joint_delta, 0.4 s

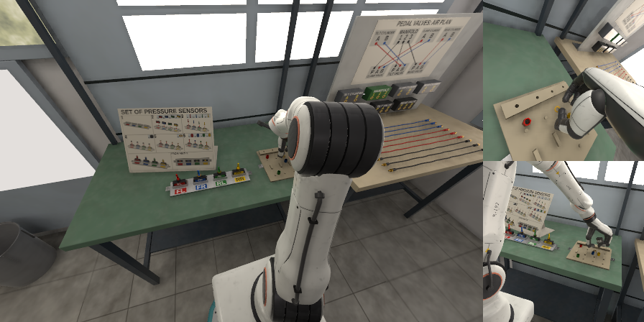R joints 22 13 111 -54 37 61, 594 -288 892, 1 -1 -100, 51 -86 2, 6, tips 24 46 155, 25 86 157, 9 61 105, -14 57 94, -31 56 85. Torso joints 422. Base. Camera 20 131 1492, 68 -21 -70, -30 -95 0

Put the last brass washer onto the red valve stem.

R500512511477480538500t500500500i500500500m500500500r500500500l501500500 B500500500
